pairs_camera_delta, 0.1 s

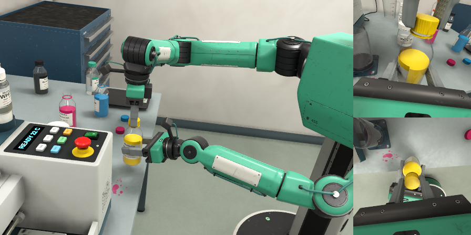R -126 5 961, -11 88 46, -5 -47 88, 33. L -142 86 1006, -93 -3 37, 35 -41 84, 56. Camera 650, 11 -88 -46

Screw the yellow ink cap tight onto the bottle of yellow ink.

R: position x=+1 y=+0 z=-1 rotation rx=-2.8 ry=+24.1 rz=+12.7 grip=-10 | L: position x=+0 y=+1 z=-1 rotation rx=+0.1 ry=-0.2 rz=-0.2 grip=-10
